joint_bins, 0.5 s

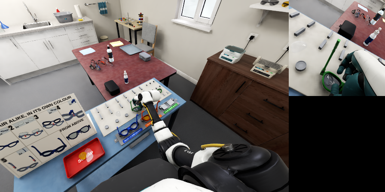R joints 21 3 82 25 -68 -14, 555 -175 39, -3 22 -97, 96 28 4, 13, tips 17 26 105, 18 64 107, 6 43 73, -10 40 66, -21 39 59. Torso joints 462. Base. Head -23 47. Camera 65 -34 714, 63 -26 -73, -39 -92 0

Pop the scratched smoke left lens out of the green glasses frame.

129 130 125 132 129 132 35 128 127 129 127 131 129 128 128 129 128 127 129 128 128 128 128 128 128 128 128 128
